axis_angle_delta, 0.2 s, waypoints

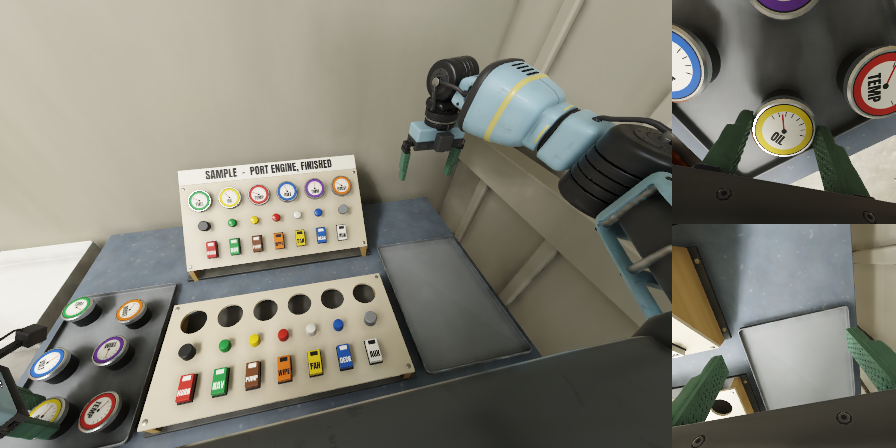R 605 -342 1091, 1 0 -100, -1 -100 0, 110. L 294 448 912, -1 -1 -100, -72 -70 1, 57. Base. Head -11 44. Camera 116 -16 1430, 71 -14 -69, -20 -98 0

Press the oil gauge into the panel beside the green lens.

right position: 0.0 0.0 0.0
left position: 0.0 0.0 0.7; gripper: 4.2
head: 0.0 -0.1
